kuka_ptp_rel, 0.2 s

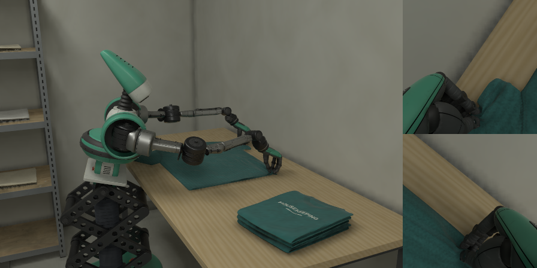R joints 89 17 -67 49 -125 57 -160, 767 -108 16, 3 2 -100, 98 21 3, 0, tips 14 37 124, 21 50 126, 5 49 125, -12 47 122, -28 49 109. L joints 94 31 -68 29 85 -54 -23, 766 357 17, 1 0 -100, -97 26 -1, 0, tips 14 -37 125, 21 -50 126, 3 -48 126, -12 -47 122, -28 -49 109. Torso joints 153. Base. Camera 92 -1896 707, 18 95 -26, 98 -19 -2

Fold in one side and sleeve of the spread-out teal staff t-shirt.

R: PTP_REL {A1 0.19, A2 1.19, A3 -0.05, A4 2.43, A5 -0.37, A6 0.70, A7 1.17}
L: PTP_REL {A1 -0.35, A2 3.90, A3 -0.45, A4 7.32, A5 -1.42, A6 -0.10, A7 4.89}
L: GRIP(0.5)
